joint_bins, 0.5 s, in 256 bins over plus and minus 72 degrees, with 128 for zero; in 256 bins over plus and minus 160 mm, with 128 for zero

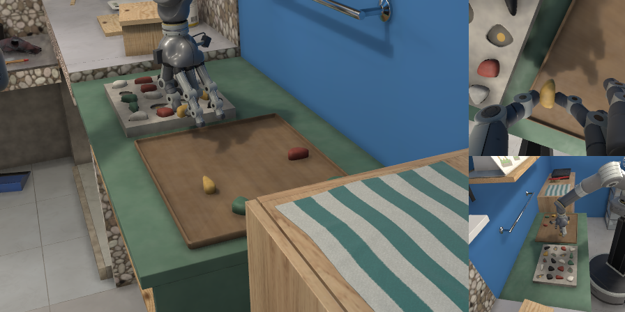R joints -14 59 -55 110 50 58 16, 500 -247 93, -1 0 -100, -32 -95 0, 21, tips 0 -23 176, 30 99 175, 0 21 178, -30 99 175. Torso joints 886. Base. Camera -622 -1006 628, 78 44 -45, 46 -88 -5

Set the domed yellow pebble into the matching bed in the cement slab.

105 135 127 116 126 135 163 11 128 128 128 128 128 128 128 128 128 128 128 128 129 128 128 128
